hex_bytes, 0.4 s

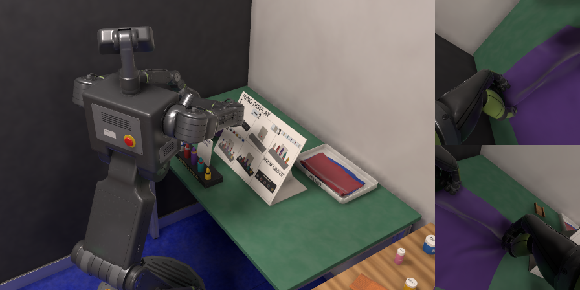R -42 1304 1905, -4 100 8, 86 -1 50, 0, tips 16 40 124, 21 54 124, 5 49 121, -12 55 122, -27 57 109. L -117 1327 2096, -6 100 -1, -91 -6 -42, 47, tips 15 -16 124, 21 -78 126, 4 -78 125, -13 -78 122, -27 -80 109. Base. Camera 1347, 0 59 81, 100 -1 0

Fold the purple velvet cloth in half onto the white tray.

800800800800800800FFF8008008008008008008008008008008008008008008007F78197EF8237F77E3C328017678018018B08018008A77FA8008A58018008AD801800800800
